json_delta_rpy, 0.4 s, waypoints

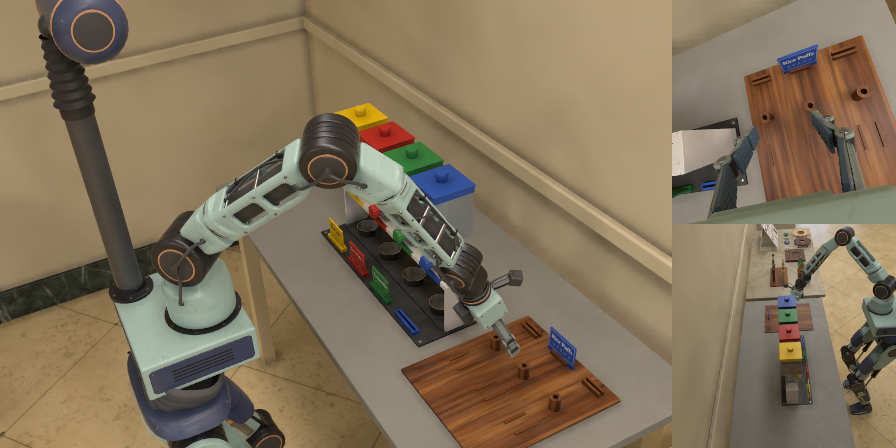R 580 -212 861, 43 11 -89, 1 -99 -12, 87. Base. Camera -153 -1119 1945, 32 76 -57, 89 -44 -8

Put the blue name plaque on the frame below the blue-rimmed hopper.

{"arm": {"position": {"x": 122.4, "y": -48.1, "z": -0.1}, "rotation": {"roll": -7.0, "pitch": 6.1, "yaw": -0.9}}, "base": {"forward": 0.2, "left": 0.2, "turn_left": 0.0}}
